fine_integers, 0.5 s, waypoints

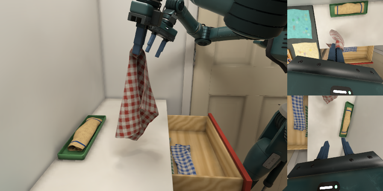R 538 -160 1122, 40 22 -89, 78 43 46, 40. L 564 103 1154, 25 -3 -97, -25 -97 -3, 2. Base. Camera 481 665 1208, 11 -94 -32, -99 -11 0
53758,-16047,112183,14438,24441,5975,4040,56441,10287,115436,-30884,3924,-3911,190,0,0,0

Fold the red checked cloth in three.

53768,-16020,112111,14436,24439,5974,4040,56614,11084,115196,-31947,-406,-3244,0,-84,1,0
